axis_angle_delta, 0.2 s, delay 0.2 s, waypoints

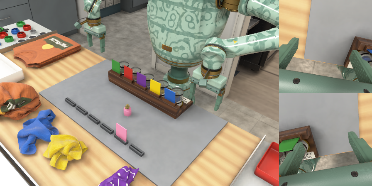R 347 -290 1041, 1 1 -100, -1 -100 -1, 81. L 363 333 1042, 0 0 -100, -2 -100 0, 95. Base. Camera 1089 627 1646, -61 -51 -61, -65 76 2

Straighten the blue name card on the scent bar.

right position: 0.3 -5.2 -0.1; rotation: -0.86 0.36 -0.37 0.6; gripper: 9.5
left position: -0.1 -0.1 0.0; rotation: 0.09 -0.99 0.13 0.4
base: 0.0 0.0 0.0
